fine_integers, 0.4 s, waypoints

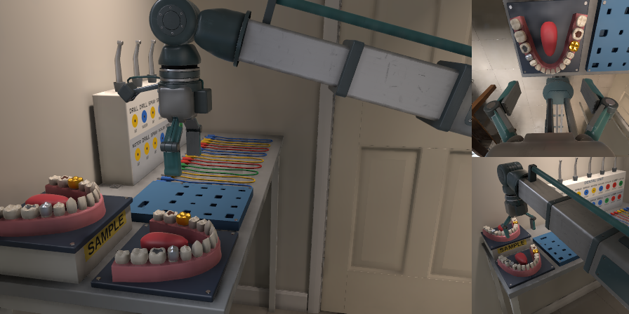R 747 84 1036, 0 0 -100, 0 -100 0, 96. Base. Camera 538 674 1241, 19 -94 -30, -98 -20 -1
74656,8388,103600,31383,22,-19,9600,0,0,0

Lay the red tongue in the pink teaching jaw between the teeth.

74090,8369,103946,31383,24,-68,9600,2,2,0
